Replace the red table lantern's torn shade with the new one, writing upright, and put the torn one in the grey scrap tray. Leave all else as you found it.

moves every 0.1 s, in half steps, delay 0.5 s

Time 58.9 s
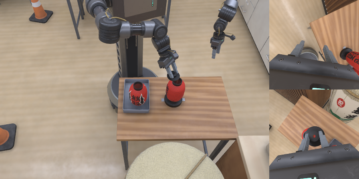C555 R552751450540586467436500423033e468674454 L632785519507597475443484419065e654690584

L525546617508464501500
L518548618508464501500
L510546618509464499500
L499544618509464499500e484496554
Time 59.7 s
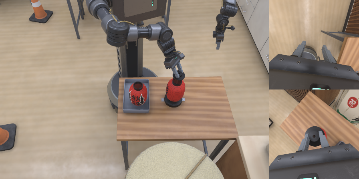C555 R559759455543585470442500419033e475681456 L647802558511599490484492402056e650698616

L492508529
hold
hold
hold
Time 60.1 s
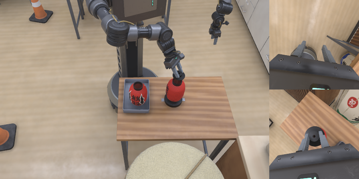C555 R559759455543585470442500419033e475681456 L647812583513599500510498401056e647697626

R498504499500500500490 L500500500502500501540
R496508499 L500500500502500501540
R496514499 L500500500500500500540
R496516499 L498500499500500500540
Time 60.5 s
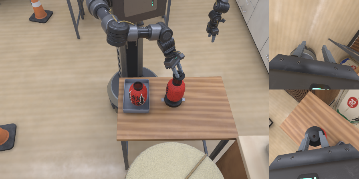C555 R559759455543585470442500419033e475681456 L645814591514599502518499402056e646696628

R498512499 L500500500500500500535
hold
L500500500
hold
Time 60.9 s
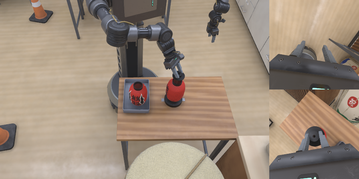C555 R559760455543585470442500419033e475681455 L645814591514599503518500402067e646696627

hold
hold
hold
R500522500
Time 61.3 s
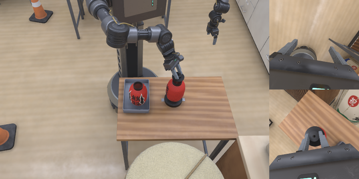C555 R559762455543585470442500419033e475683455 L645814591514599503518500402110e646696627

R500542500
R500550500
R500538500498500499528
R497522501
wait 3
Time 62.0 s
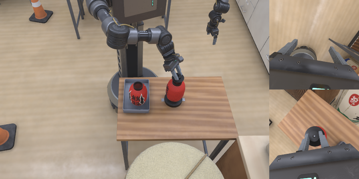C555 R559765455542585470442500419033e475686455 L645814591514599503518500402110e646696627

hold
R494472504
R485444507
R464424500503504499500
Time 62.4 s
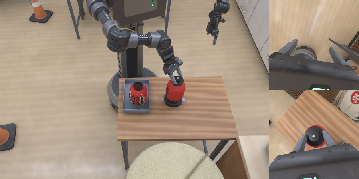C555 R559770455543585469442500419061e476690455 L645814591514599503518500402110e646696627

R440430490506508500500e448444486
R412448478511516499500e426454481
R392468471515524501500e408466479
R378484468516528501500
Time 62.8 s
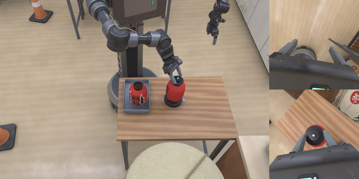C555 R558768456543585469442500419061e475689455 L645814591514599503518500402110e646696627

R377492470516530501500
R376498474516530501500 L500498500
R375504476516530501500
R374508478515530501500
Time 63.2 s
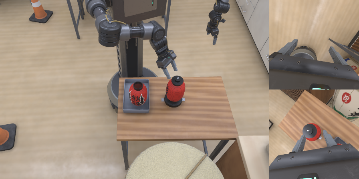C555 R546756454541586470436503423061e466679452 L645814591514599503518500402110e646695627

R376512480515530501540e386500505
R374514484514530503540
R374514484514530503540
R375518489514530503530
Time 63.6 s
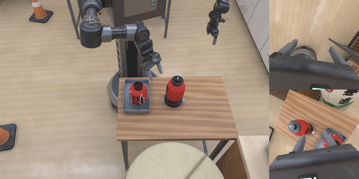C555 R523754448535589472423511438061e446676449 L645814591514599503518500402110e646696627

R376522491514530503500
R375524495512530502500
R376526497512530502500
R375528501511532504500e400518546
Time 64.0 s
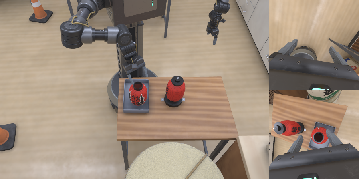C555 R502756445530592474413515453080e424677449 L645814591514599503518500402110e646696627

R375528506511532504500e401516553
R377530508509532503500e408518557
R377534513509532503500e411522562
R380536516509532503500
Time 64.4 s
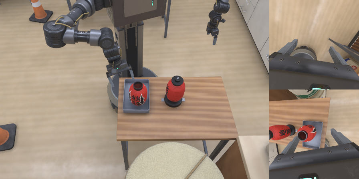C555 R475760443523594477405517475110e403681455 L645814591514599503518500402110e646696627

R381538520509532503500
R381540525507532504500
R385540528507532504500
R387542533507532504500
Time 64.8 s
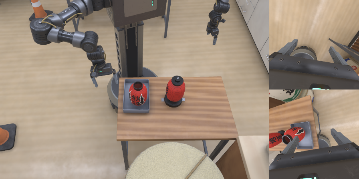C555 R452766444517596479401517497110e384684464 L645814591514599503518500402110e646696627

R388544537507532504500
R390548543506532506500
R393550548506532506500
R397550553504532506500
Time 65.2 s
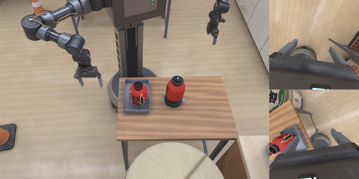C555 R432773447512598482402515516110e368690478 L645814591514599503518500402110e646696627

R398550556504532506500
R403554562504532506500
R406554565504532506500e473510579
R410556571502532505500
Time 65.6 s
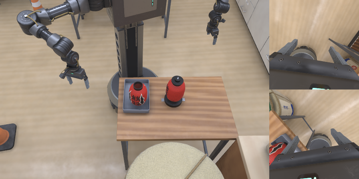C555 R408782455504599485409510539110e357694493 L645814591514599503518500402110e646696627

R418556573502532505500
R419558580502532507500
R428554579502532507500
R440546570500528506500e493482532
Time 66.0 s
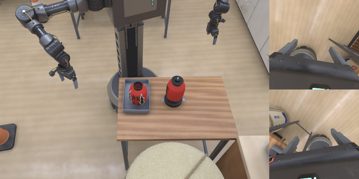C555 R389792466498599488419506558110e349696508 L645814591514599503518500402110e646696627

R456536555501522504500e497478509
R474522533
hold
R499502502500500500500
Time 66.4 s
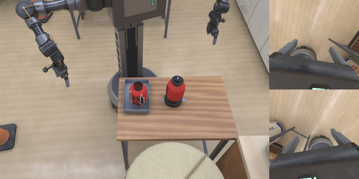C555 R375802478493599490431502572110e345697522 L645814591514599503518500402110e646696627

hold
hold
B498500500
B492500500
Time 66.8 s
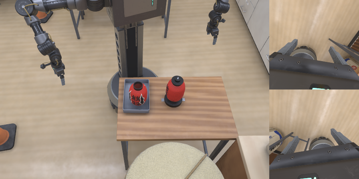C555 R365809489488599492442500582110e344694526 L645814591514599503518500402110e646695627

B483500501
B474500504
B465499508
R499498504 B456499509
B449499509
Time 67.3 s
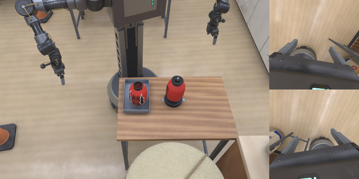C555 R364810490488599492443500582110e344694526 L645814591514599503517500402110e646695627

B442498507
B437498507
B432498505
B429498502
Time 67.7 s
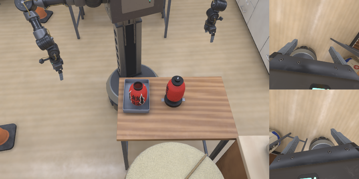C555 R360810501488599492444500583110e340694537 L642814598514599503516500401110e643696634

B428498501
B425498500
B426498499
B427499498
